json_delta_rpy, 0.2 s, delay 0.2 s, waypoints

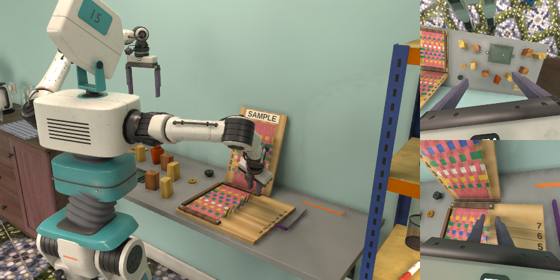R 402 -490 78, 55 15 -82, -27 -90 -34, 30. L 504 66 407, 0 0 -100, 0 100 0, 128. Base. Camera -1012 -879 816, 87 36 -34, 38 -92 -1

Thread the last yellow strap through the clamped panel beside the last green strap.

{"right": {"position": {"x": -46.5, "y": -55.3, "z": 57.3}, "rotation": {"roll": 0.0, "pitch": 0.1, "yaw": 0.1}, "grip": 0.55}, "left": {"position": {"x": -0.2, "y": 0.0, "z": 0.1}}, "base": {"forward": -0.6, "left": 0.0, "turn_left": 0.0}}
